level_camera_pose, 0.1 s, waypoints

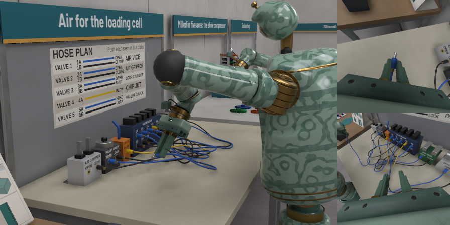R 252 265 1910, -65 64 -40, -52 0 85, 28. L -27 384 1255, -44 82 -36, -63 0 78, 14. Base. Camera 532, 0 20 98, 100 0 0
R563566727435564460448500585028 L493596564456582464437500578014 B500500500

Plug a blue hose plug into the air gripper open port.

L486595567450582472451500587007
